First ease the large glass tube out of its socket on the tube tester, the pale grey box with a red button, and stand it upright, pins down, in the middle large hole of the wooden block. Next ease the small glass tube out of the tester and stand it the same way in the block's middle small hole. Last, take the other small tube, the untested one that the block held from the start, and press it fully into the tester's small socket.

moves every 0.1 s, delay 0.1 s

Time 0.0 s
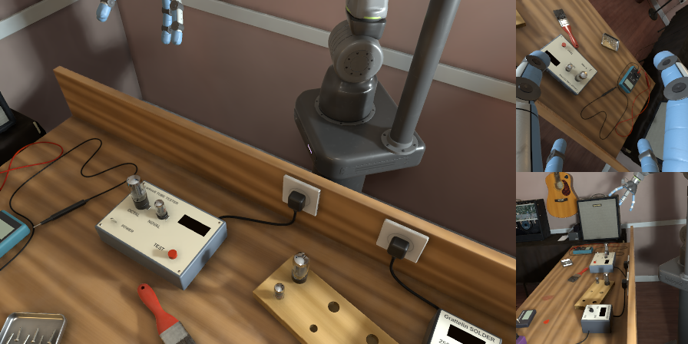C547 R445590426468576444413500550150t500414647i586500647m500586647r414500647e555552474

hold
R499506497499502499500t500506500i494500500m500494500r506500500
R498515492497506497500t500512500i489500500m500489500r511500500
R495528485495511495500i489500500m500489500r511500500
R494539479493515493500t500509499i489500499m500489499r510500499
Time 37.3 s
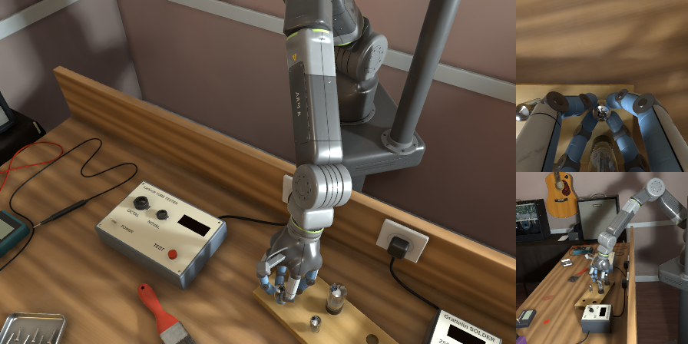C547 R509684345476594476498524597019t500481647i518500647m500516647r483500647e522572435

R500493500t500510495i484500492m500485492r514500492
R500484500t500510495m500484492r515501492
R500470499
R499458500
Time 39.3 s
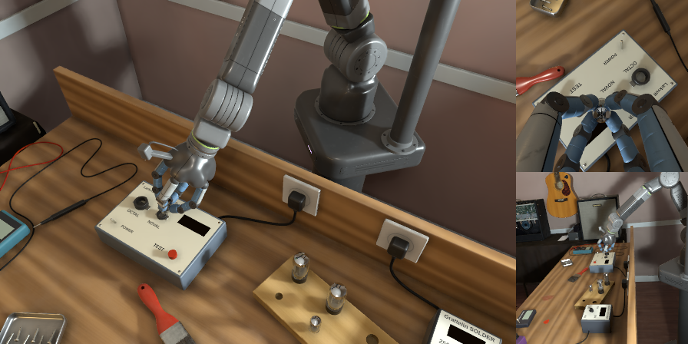C547 R451664385449584485537538585016t500483646i516500646m500515647r484500646e527560457

R491518508
hold
R500504501
hold
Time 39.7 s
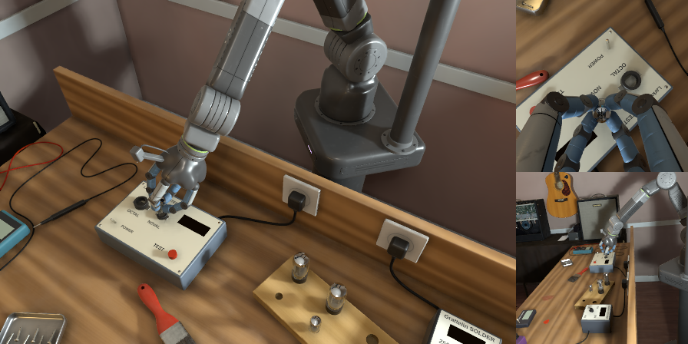C547 R447669388449585486539538584016t500483646i516500646m500515647r484500646e523562457

hold
hold
R500500500501501499500
R499501500501501497500
R498503501501501496500
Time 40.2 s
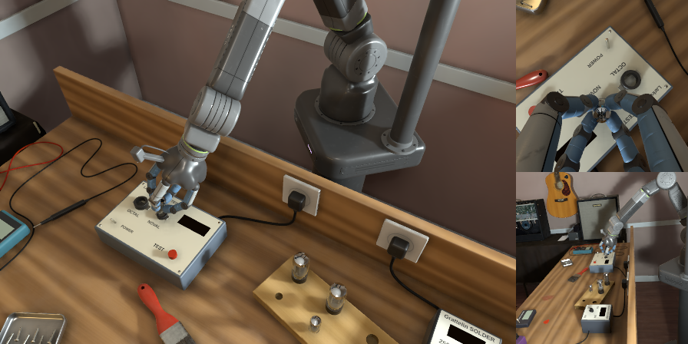C547 R447670388449585486539537584016t500483646i516500646m500515647r484500646e523562457

R498504502501500495500
R499505501501500496500
R499505501
R500505501
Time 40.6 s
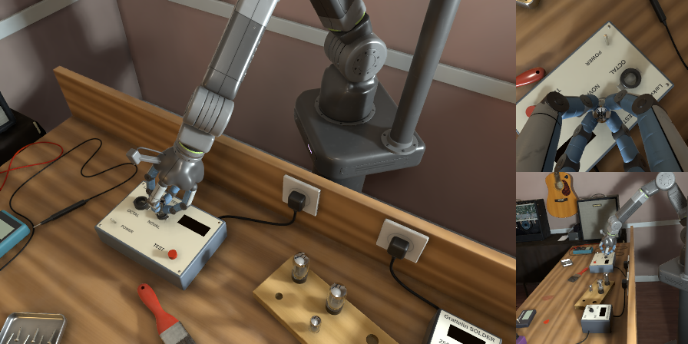C547 R447671389453587488542534584016t500483646i516500646m500515647r484500646e520563457

R501504501
R502503500
R503502501500500499500
R501501500501500495500
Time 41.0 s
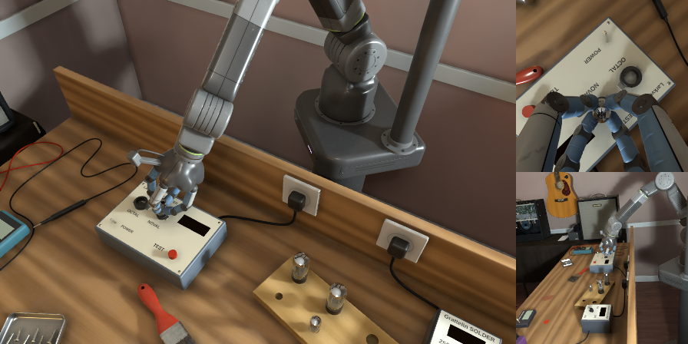C547 R447672389454588488542534584016t500483646i516500646m500515647r484500646e519564457

R498500500503500491500
R494500498504500487500
R493501498505500484500
R494502498504500485500
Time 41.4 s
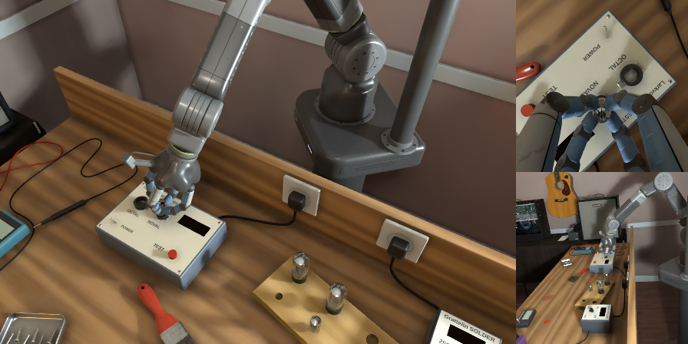C547 R447672389462592491545527585016t500483646i516500646m500515647r484500646e516565458

R496503498502500489500e478515505
R497504499501500494500t500511494i483499491m500483490r517501490
Rt500513494i481499490m500481489r519500489
Rt500514493i479500489m499479488r521500488
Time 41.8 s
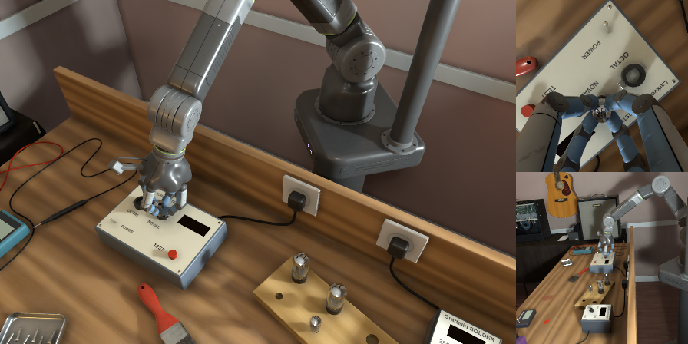C547 R446673388474596493548519586016t500483646i516500646m501515646r485500646e509570459

R500500500i479500488r520500488
R500500500500500501500
hold
hold
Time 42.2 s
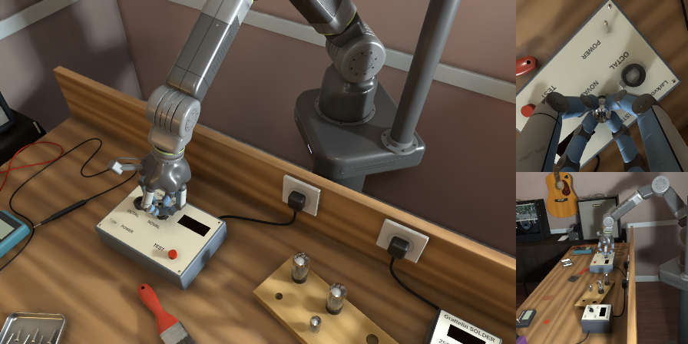C547 R446673388474596493548519586015t500483646i516500646m501515646r485500646e508570459

hold
hold
Rt500518490i473500484m499474484r526500484
R500501500t500524485i466500476m499466476r533500476
Ri465500475m499466475r534500475
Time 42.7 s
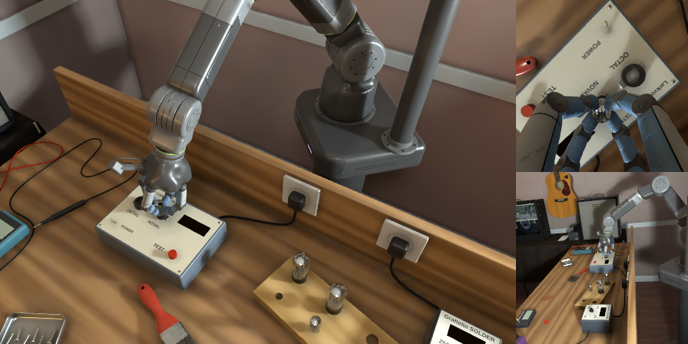C547 R446673388473596493548519586015t500484646i516500646m501515646r485500646e508570459

R500503500
R500504500
R500506500
R500508500
R501510500
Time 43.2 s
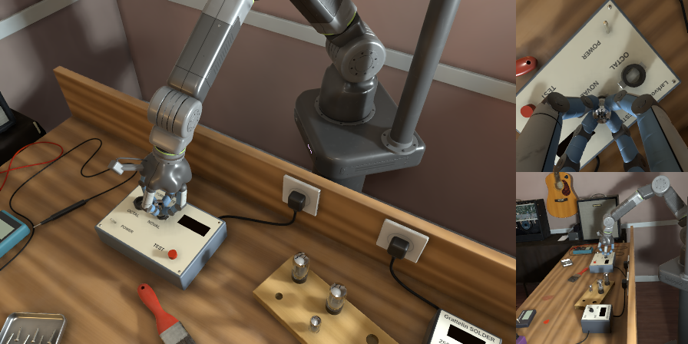C547 R446673388473596493548519586014t500484645i516500646m501514646r485500645e509570459

R501512500500500500500
R501513500
R501515500
R501517500
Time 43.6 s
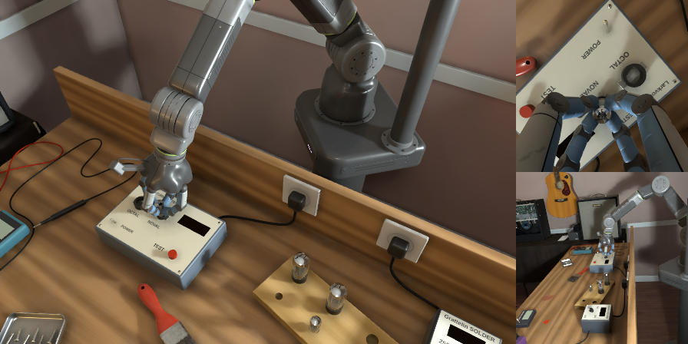C547 R446674388472596493548520586014t500484645i516500646m501514645r486500645e509570459

R501518500
R500500500
Rm499466476r532501477
hold
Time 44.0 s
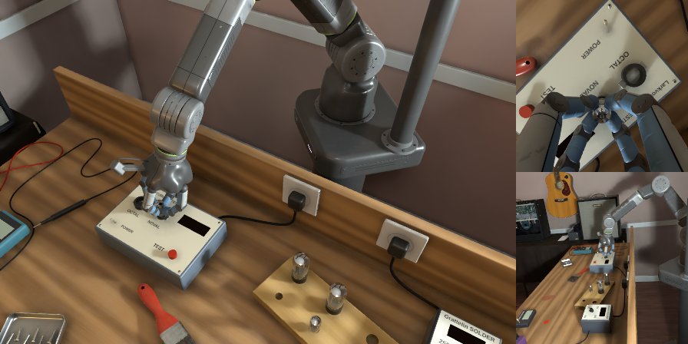C547 R446674389472596493548520586014t500483646i516499646m501514645r486499645e509570459

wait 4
R500500500
R500499500
hold
Rt500519489i471500482m499472482r527500483
Rt500517491i474500485m499475485r524500486
Ri474500484
Rr524501485
hold
hold
Rt500509495i486500493m500486493r513500493
Rt500499500i499500500m500499500r501500500
Ri501500500m500501500r499500500
Rt500499500i501500500m500501500r499500500
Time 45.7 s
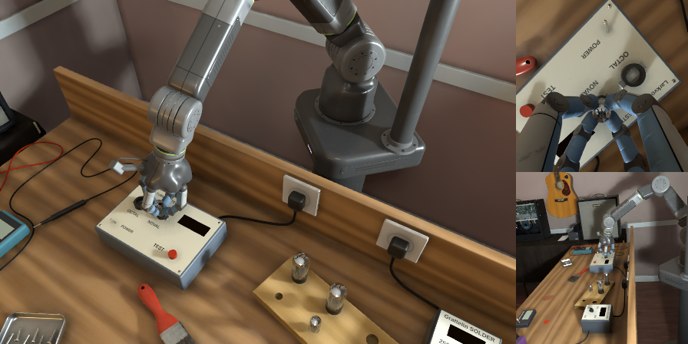C547 R446673389473596493548519586018t500482646i517499647m501515646r484499646e509570459

Rt500499499i501500499m500502499r498500499
Rt500498499i502500499m500502499r498500499
Rt500491500i510500499m500511500r490500500
Rt500490501i511500500m499512501r488500501
Rt500493501i509500501
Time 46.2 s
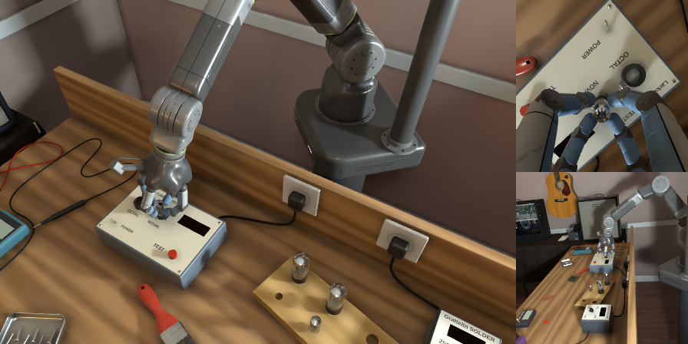C547 R446673389473596493548519586029t500476646i523500646m501521646r479499645e509570459

Rr495501501
Ri501500500
hold
R500495500499500502500
R500488500498500504500
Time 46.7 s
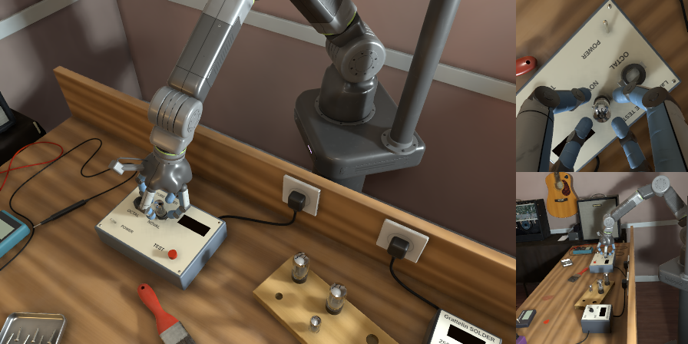C547 R446673389473596493548519586042t500471647i529500647m500529647r471500646e509570459

R501476500497499508500
R502464500497499512500
R504455501496499515500
R507452502495500517500
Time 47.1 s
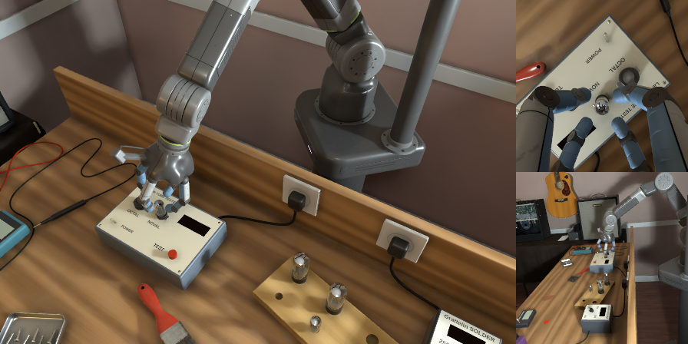C547 R446665388464593490545526585042t500471647i529500646m500529647r471500646e514566461

R510453503494500518500t500495500i505500500m500505500r494500500
R513456504495500519500t500489500i511500500m500511500r489500500
R513462504495500517500t500484500i516500500m500516500r484500500
R511469503496500514500
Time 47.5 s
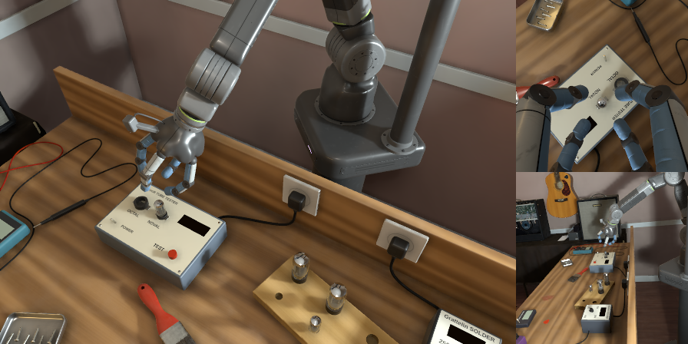C547 R448650389447583485538540584055t500464647i535500646m500535647r465500647e529558463

R508479502497500510500
hold
R502495500
hold
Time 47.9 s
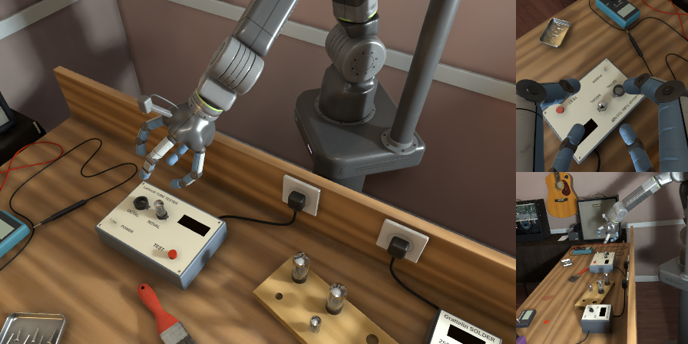C547 R451643390438576482533546582075t500455647i545500647m500545647r455500647e540554465

hold
hold
hold
hold
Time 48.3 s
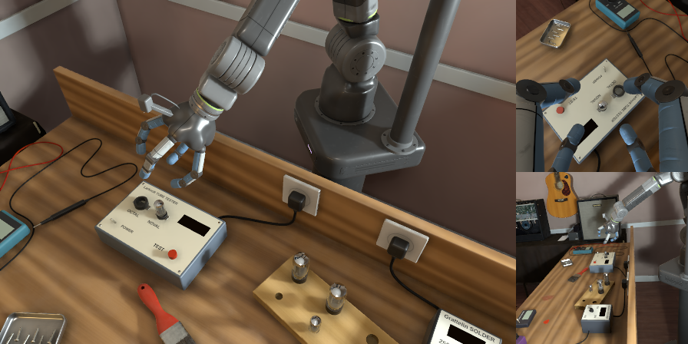C547 R451643390438576483533546582075t500455647i545500646m500545647r455500647e540554465

hold
hold
hold
hold
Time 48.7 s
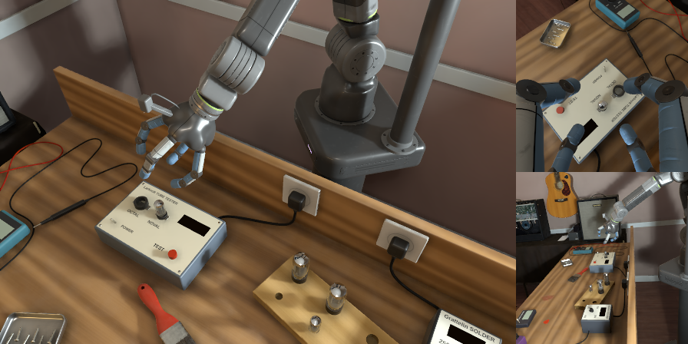C547 R451643390438576483533546582075t500455647i545500646m500545647r455500647e540554465

done
